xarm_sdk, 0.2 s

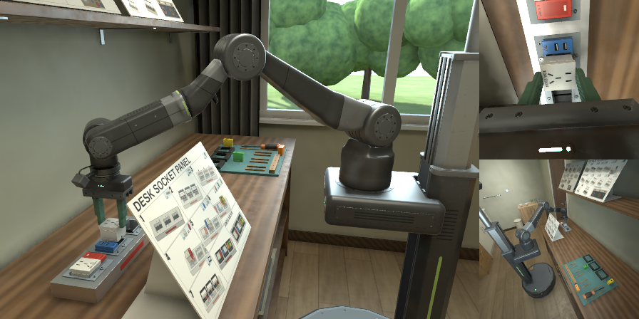R 702 315 105, 0 0 -100, 100 0 0, 49. Base. Camera 216 1038 541, 20 -93 -32, -98 -21 0
arm.set_servo_cartesian([702.2, 315.0, 104.8, 179.9, 0.2, 89.8])
arm.set_gripper_position(376)
base.move(0.0, 0.0, 0.0)

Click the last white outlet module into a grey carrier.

arm.set_servo_cartesian([703.2, 315.1, 90.2, 179.8, 0.0, 89.8])
arm.set_gripper_position(300)
